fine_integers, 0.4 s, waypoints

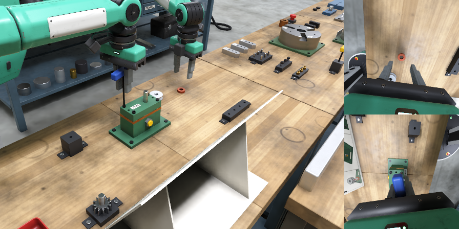R 568 106 161, 1 0 -100, -100 1 -1, 17. L 604 418 82, 0 0 -100, 97 -24 0, 50. Camera 984 -468 580, -34 74 -58, 88 46 7
56833,10597,16135,-22026,22337,-99,1742,60420,41842,8178,24684,19387,-68,4998

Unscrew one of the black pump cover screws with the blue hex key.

56836,10566,16045,-29484,10767,-2,0,60442,41839,8161,24697,19404,-61,4998
